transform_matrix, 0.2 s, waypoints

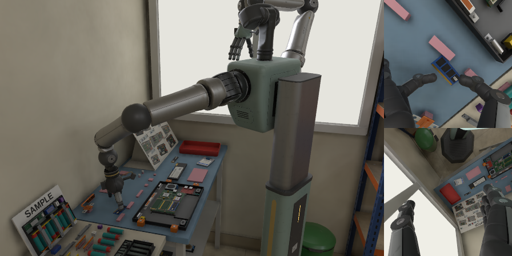R 291 -179 604, 0 0 -100, 0 100 0, 126, tips 0 -75 145, 23 74 147, 0 74 147, -23 74 147. L 378 535 20, -11 -8 -99, -92 37 7, 37, tips 0 28 130, 23 -102 129, 0 -27 131, -23 -103 129. Base. Camera -660 1139 790, 66 -67 -34, -71 -71 0
right matrix: -1.000 -0.002 -0.001 0.291 -0.002 1.000 0.002 -0.179 0.001 0.002 -1.000 0.604; gripper: 0.126; thumb: 0.000 -0.075 0.145; index: 0.023 0.074 0.147; middle: 0.000 0.074 0.147; ring: -0.023 0.074 0.147
left matrix: -0.364 -0.925 -0.109 0.378 -0.924 0.373 -0.080 0.535 0.115 0.072 -0.991 0.020; gripper: 0.037; thumb: 0.000 0.028 0.130; index: 0.023 -0.102 0.129; middle: 0.000 -0.027 0.131; ring: -0.023 -0.103 0.129
base: 0.000 0.000 0.000

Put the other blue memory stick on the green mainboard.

right matrix: -1.000 -0.002 0.001 0.292 -0.002 1.000 -0.001 -0.179 -0.001 -0.001 -1.000 0.603
left matrix: -0.102 -0.993 -0.060 0.380 -0.993 0.106 -0.051 0.535 0.057 0.054 -0.997 0.018; gripper: 0.039; thumb: 0.000 0.029 0.130; index: 0.023 -0.103 0.129; ring: -0.023 -0.102 0.129
base: -0.001 0.000 0.000
